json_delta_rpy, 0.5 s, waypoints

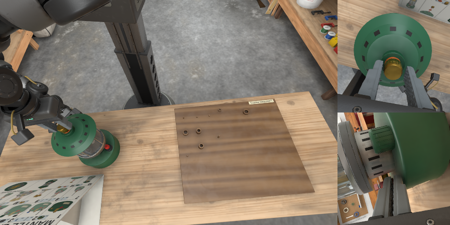R 476 -13 85, 35 89 -30, -11 -28 -96, 3. L 534 32 297, 0 0 -100, 33 -94 0, 34. Base. Camera 651 413 735, -43 -13 -89, -17 98 -6

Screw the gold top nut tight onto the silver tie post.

{"right": {"position": {"x": 0.2, "y": -0.1, "z": -3.1}, "rotation": {"roll": -0.5, "pitch": 0.3, "yaw": 0.0}, "grip": 0.06}, "left": {"position": {"x": 1.3, "y": 1.2, "z": -0.7}, "rotation": {"roll": 0.0, "pitch": 0.1, "yaw": 66.1}}}
